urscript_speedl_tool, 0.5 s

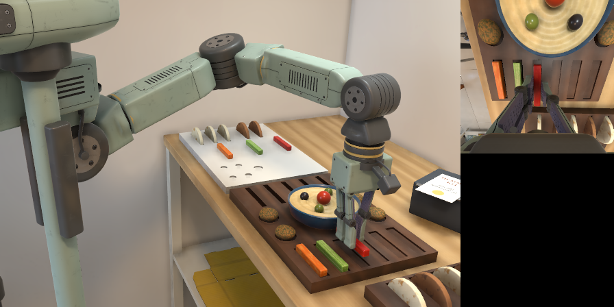R 221 455 756, 0 100 0, 93 0 37, 13. Base. Camera 517, 1 38 93, 100 -2 0

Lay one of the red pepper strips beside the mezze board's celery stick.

speedl(in_tool([0.000, -0.001, 0.014, 0.00, 0.00, 0.00]), a=5)
rq_move(230)
set_base([0.000, 0.000, 0.000])
